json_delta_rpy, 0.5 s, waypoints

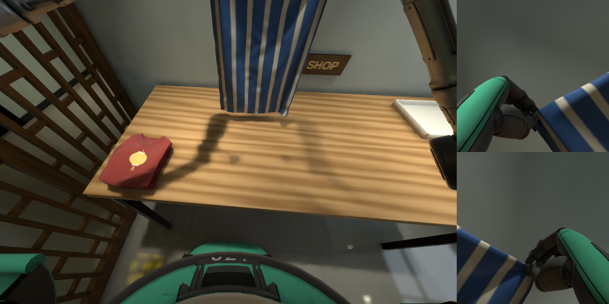R 683 -242 1285, 80 -4 -60, 59 -4 80, 0, tips 17 48 120, 20 59 126, 3 55 124, -12 52 122, -27 54 110. L 705 41 1289, 78 -22 -58, -56 15 -81, 0, tips 13 -48 121, 17 -59 126, 3 -53 124, -13 -49 122, -27 -51 109. Base. Head 0 48. Camera 118 -1 1322, 60 0 -80, 0 -100 0

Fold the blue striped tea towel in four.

{"right": {"position": {"x": 15.6, "y": 59.2, "z": 0.9}, "rotation": {"roll": 0.0, "pitch": -0.4, "yaw": 2.2}, "thumb": {"thumb_x": 2.1, "thumb_y": 18.6, "thumb_z": -9.9}, "index": {"index_x": -0.6, "index_y": -18.2, "index_z": -7.2}, "middle": {"middle_x": 0.7, "middle_y": -5.8, "middle_z": -3.0}, "ring": {"ring_x": 0.0, "ring_y": -0.1, "ring_z": 0.0}, "little": {"little_x": 0.1, "little_y": 0.0, "little_z": 0.0}}, "left": {"position": {"x": 5.2, "y": 61.3, "z": -0.4}, "rotation": {"roll": 0.3, "pitch": 0.0, "yaw": 2.2}, "thumb": {"thumb_x": 5.5, "thumb_y": -20.1, "thumb_z": -10.7}, "index": {"index_x": 2.5, "index_y": 21.7, "index_z": -9.0}, "middle": {"middle_x": 1.2, "middle_y": 5.9, "middle_z": -2.9}, "ring": {"ring_x": 0.0, "ring_y": 0.1, "ring_z": 0.0}, "little": {"little_x": 0.1, "little_y": 0.0, "little_z": 0.0}}, "base": {"forward": -8.7, "left": -31.6, "turn_left": -2.0}}
